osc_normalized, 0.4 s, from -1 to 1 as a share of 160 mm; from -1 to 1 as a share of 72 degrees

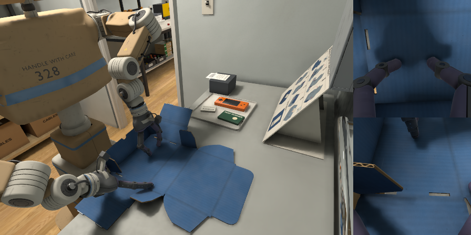R 421 -97 11, -1 82 -57, 100 2 0, 126, tips 0 -93 133, 0 90 136. L 420 42 18, 25 -1 -97, 1 -100 1, 37, tips 0 30 145, 0 -24 145. Base. Camera 839 -388 525, -48 69 -54, 85 53 -8

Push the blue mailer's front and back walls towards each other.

[0.000, -0.005, 0.028, 0.000, 0.000, 0.000, -0.72, 0.000, 0.118, 0.060, 0.000, -0.135, 0.054, 0.000, 0.000, 0.000, 0.000, 0.000, 0.000, 0.27, 0.000, 0.000, 0.000, 0.000, 0.000, 0.000, 0.000, 0.000, 0.000]
